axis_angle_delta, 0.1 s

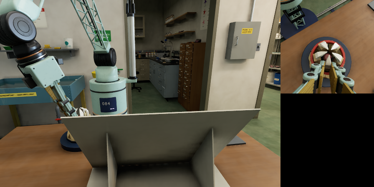R 650 -109 138, -25 26 -93, 71 71 1, 13. Camera 1265 103 399, -95 12 -29, 13 99 -2

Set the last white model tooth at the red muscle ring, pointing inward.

position: 0.0 0.0 -0.1; rotation: 0.45 0.89 0.01 0.2; gripper: 0.0
